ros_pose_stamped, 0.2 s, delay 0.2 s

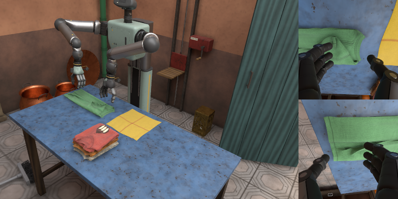R 467 -132 894, 16 6 -98, 0 100 6, 76, tips 0 -52 145, 23 42 147, 0 42 146, -23 42 147. L 450 195 900, 14 -4 -99, 9 100 -3, 77, tips 0 52 145, 23 -42 147, 0 -43 147, -23 -41 147. Base. Camera 1437 1307 1716, -70 -53 -48, -63 77 6
right_pose: {position: {x: 0.4672, y: -0.1320, z: 0.8942}, orientation: {x: 0.003, y: 0.996, z: 0.032, w: 0.081}}
right_gripper: {position: 0.0763}
right_thumb: {thumb_x: 0.0000, thumb_y: -0.0521, thumb_z: 0.1449}
right_index: {index_x: 0.0230, index_y: 0.0418, index_z: 0.1465}
right_middle: {middle_x: 0.0000, middle_y: 0.0418, middle_z: 0.1464}
right_ring: {ring_x: -0.0230, ring_y: 0.0421, ring_z: 0.1466}
left_pose: {position: {x: 0.4501, y: 0.1950, z: 0.9005}, orientation: {x: 0.044, y: 0.996, z: -0.016, w: 0.073}}
left_gripper: {position: 0.0774}
left_thumb: {thumb_x: 0.0000, thumb_y: 0.0524, thumb_z: 0.1450}
left_index: {index_x: 0.0230, index_y: -0.0419, index_z: 0.1466}
left_middle: {middle_x: 0.0000, middle_y: -0.0427, middle_z: 0.1465}
left_ring: {ring_x: -0.0230, ring_y: -0.0412, ring_z: 0.1467}
base: {forward: 0.0000, left: 0.0000, turn_left: 0.000}

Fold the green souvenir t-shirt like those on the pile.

right_pose: {position: {x: 0.4635, y: -0.1196, z: 0.8956}, orientation: {x: 0.002, y: 0.997, z: 0.026, w: 0.075}}
right_gripper: {position: 0.0458}
right_thumb: {thumb_x: 0.0000, thumb_y: -0.0372, thumb_z: 0.1448}
right_index: {index_x: 0.0230, index_y: 0.0267, index_z: 0.1465}
right_middle: {middle_x: 0.0000, middle_y: 0.0261, middle_z: 0.1465}
right_ring: {ring_x: -0.0230, ring_y: 0.0264, ring_z: 0.1466}
left_pose: {position: {x: 0.4656, y: 0.2015, z: 0.9020}, orientation: {x: 0.144, y: 0.988, z: -0.013, w: 0.059}}
left_gripper: {position: 0.0460}
left_thumb: {thumb_x: 0.0000, thumb_y: 0.0373, thumb_z: 0.1451}
left_index: {index_x: 0.0230, index_y: -0.0262, index_z: 0.1467}
left_middle: {middle_x: 0.0000, middle_y: -0.0249, middle_z: 0.1465}
left_ring: {ring_x: -0.0230, ring_y: -0.0256, ring_z: 0.1467}
